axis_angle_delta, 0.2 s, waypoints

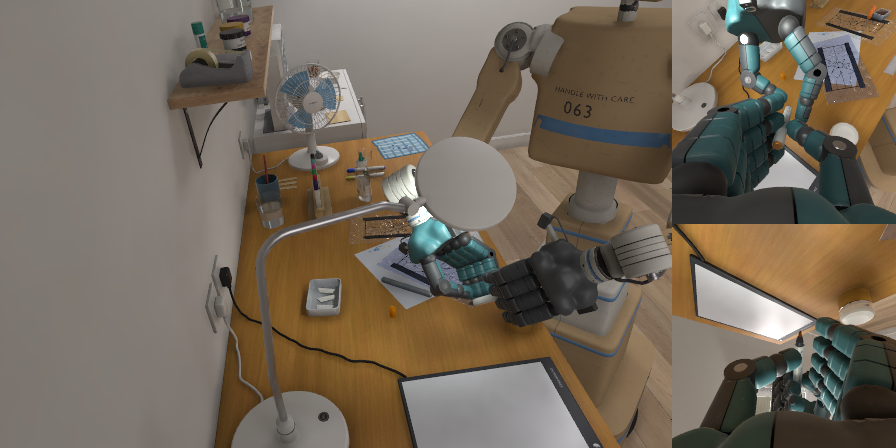R 628 -73 158, 17 65 -74, -98 19 -6, 18, tips 0 10 166, 43 54 184, 14 54 184, -14 54 184, -43 54 184. L 611 7 193, 6 -76 -64, -97 9 -21, 1, tips 0 17 180, 43 -10 183, 14 -10 183, -14 -10 183, -43 -10 183. Camera 1360 292 882, -60 -59 -54, -64 76 -11

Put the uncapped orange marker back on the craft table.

right position: 0.4 0.8 -0.7; rotation: -0.15 -0.76 -0.63 0.3; gripper: 1.8; thumb: 0.0 0.0 0.1; index: 0.0 0.0 0.0; middle: 0.0 0.0 0.0; ring: 0.0 0.0 0.0; little: 0.0 0.0 0.0
left position: 0.0 0.0 0.0; gripper: 0.0; thumb: 0.0 -1.7 -0.7; index: 0.0 0.8 -0.3; middle: 0.0 1.2 -0.6; ring: 0.0 1.0 -0.5; little: 0.0 0.8 -0.3
